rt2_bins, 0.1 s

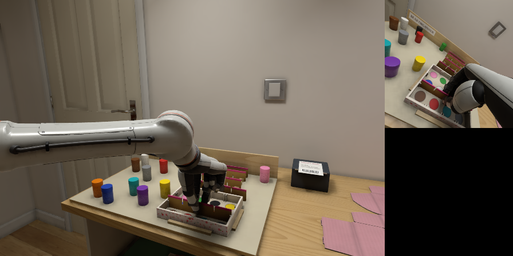R 521 -220 50, 8 0 -100, 100 -4 8, 0, tips 22 56 176, 35 75 178, 9 76 177, -15 61 79, -31 60 72. Base. Camera -26 -471 410, 88 42 -22, 43 -90 -2

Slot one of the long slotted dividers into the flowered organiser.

0 128 128 128 128 127 128 254 128 127 128 128 129 128 128 128 128 128 128 128 128 128 128 128 128 128
